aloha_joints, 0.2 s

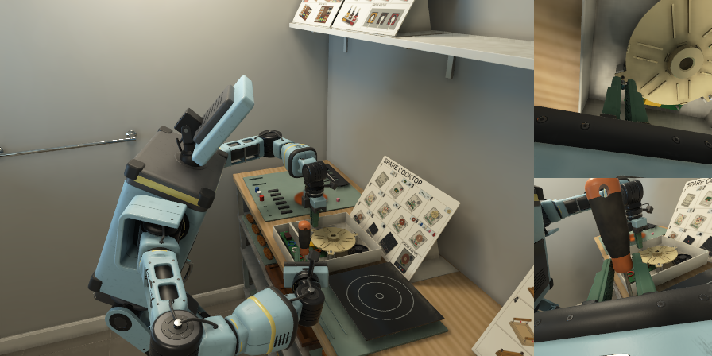R joints 100 74 -86 111 -2 52 -101, 442 -196 204, 2 100 -1, 100 -2 0, 26. L joints 118 40 -94 104 90 -87 82, 499 180 72, 0 0 -100, 31 -95 0, 8. Torso joints 410. Base. Camera 395 -1115 855, -5 91 -42, 100 3 -4
[2.054, 0.696, -1.637, 1.814, 1.575, -1.516, 1.431, 0.07, 1.746, 1.290, -1.498, 1.932, -0.036, 0.907, -1.765, 0.24, 0.410, 0.000, 0.000, 0.000]

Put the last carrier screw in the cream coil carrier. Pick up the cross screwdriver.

[2.039, 0.693, -1.641, 1.804, 1.569, -1.509, 1.425, 0.00, 1.746, 1.290, -1.498, 1.931, -0.037, 0.908, -1.765, 0.00, 0.410, 0.000, 0.000, 0.000]
